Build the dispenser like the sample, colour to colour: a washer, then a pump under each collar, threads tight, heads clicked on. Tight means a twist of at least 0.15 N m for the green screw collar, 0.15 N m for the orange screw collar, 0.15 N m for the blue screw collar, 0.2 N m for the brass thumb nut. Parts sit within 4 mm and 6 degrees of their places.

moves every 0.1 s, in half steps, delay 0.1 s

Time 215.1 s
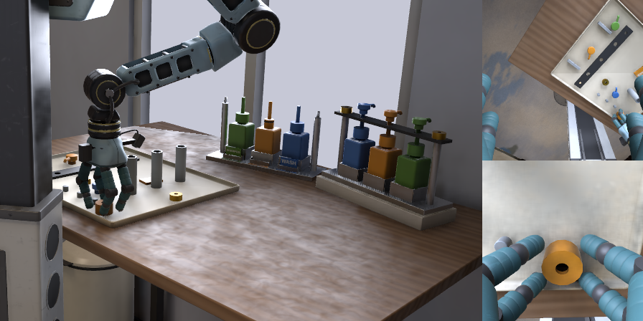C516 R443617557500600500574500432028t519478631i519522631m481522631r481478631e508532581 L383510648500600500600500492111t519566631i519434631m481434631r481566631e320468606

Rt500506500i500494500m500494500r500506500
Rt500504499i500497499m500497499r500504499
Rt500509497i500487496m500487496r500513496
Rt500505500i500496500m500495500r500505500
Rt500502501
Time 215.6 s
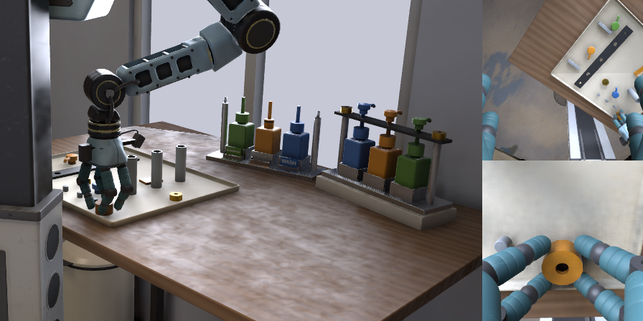C516 R443617557500600500574500432012t519485630i519514629m481515630r481486630e508532581 L383510648500600500600500492111t519566631i519434631m481434631r481566631e320468606

Rt500500501i500498500m500498500r500502500
Rt500508496i500485493m500485493r500515493
R500504498t500516492i500475486m500474486r500525486
R502498500t500517491i500474486m500474485r500526485
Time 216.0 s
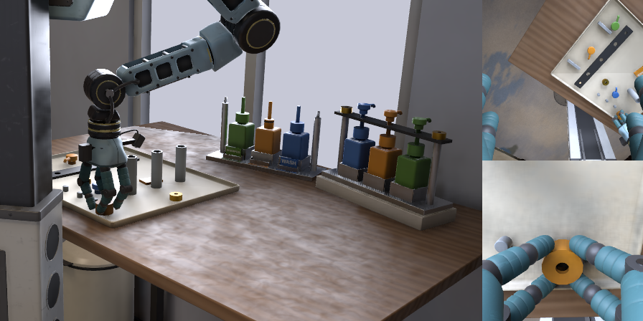C516 R443617557500600500574500432007t519487629i519511629m481512629r481488629e508532581 L383510648500600500600500492111t519566631i519434631m481434631r481566631e320468606

R507476507500494500500t500515492
R519448521500488500500t499511494i500479488m500479488e525452518
R543426549500472500500i500479488e554418515
R566414579500456500500e585398485
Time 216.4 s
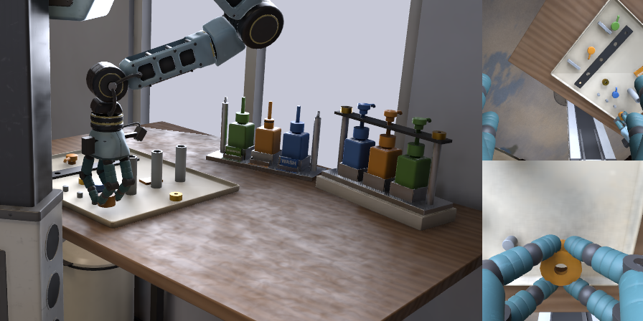C516 R445611560500600500577500437001t520491627i519509628m481508627r481489629e511526583 L383510648500600500600500492111t519566631i519434631m481434631r481566631e320468606

R585416602500442500500e608392446
R595422616500434500500e601394427
R600430621500430500500e588404415
R604436626500428500500e567414419
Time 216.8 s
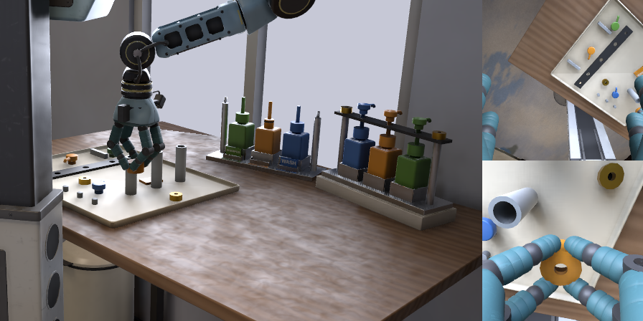C516 R460598577500600500594500465001t520491627i519509628m481508627r481489629e527509574 L384510648500600500600500492111t519566631i519434631m481434631r481566631e320468606

R603442628500428500500
R605446630502428498500
R603450630502426500500
R605452630502426500500
